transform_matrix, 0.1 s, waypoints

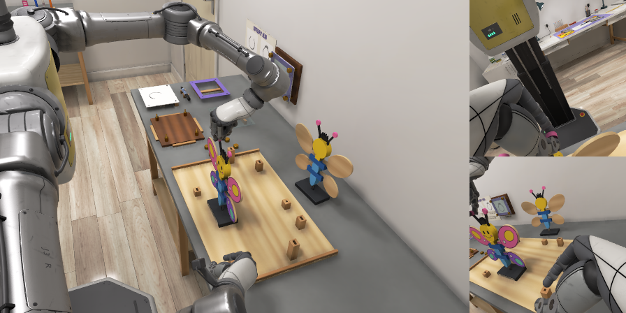R 399 -295 178, -15 75 -64, 98 20 0, 9, tips 16 33 134, 17 68 135, 7 47 80, -11 44 71. L 519 42 291, -11 20 -97, 99 7 -10, 0, tips 16 -38 134, 18 -59 136, 7 -48 68, -12 -46 60. Base. Camera 192 -793 901, 33 72 -60, 92 -38 4
right matrix: -0.127 0.980 -0.152 0.399 0.632 0.198 0.749 -0.295 0.765 -0.001 -0.645 0.178; gripper: 0.009; thumb: 0.016 0.033 0.134; index: 0.017 0.068 0.135; middle: 0.007 0.047 0.080; ring: -0.011 0.044 0.071
left matrix: -0.044 0.992 -0.114 0.519 0.978 0.066 0.196 0.042 0.202 -0.103 -0.974 0.291; gripper: 0.000; thumb: 0.016 -0.038 0.134; index: 0.018 -0.059 0.136; middle: 0.007 -0.048 0.068; ring: -0.012 -0.046 0.060
base: 0.000 0.000 0.000

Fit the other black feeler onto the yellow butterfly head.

right matrix: -0.127 0.980 -0.152 0.399 0.632 0.198 0.749 -0.295 0.765 -0.001 -0.644 0.179; index: 0.016 0.068 0.135; ring: -0.011 0.044 0.070
left matrix: -0.035 0.993 -0.112 0.518 0.979 0.057 0.196 0.042 0.201 -0.103 -0.974 0.292; gripper: 0.011; thumb: 0.015 -0.029 0.134; index: 0.016 -0.069 0.135; middle: 0.007 -0.048 0.071; ring: -0.012 -0.045 0.065
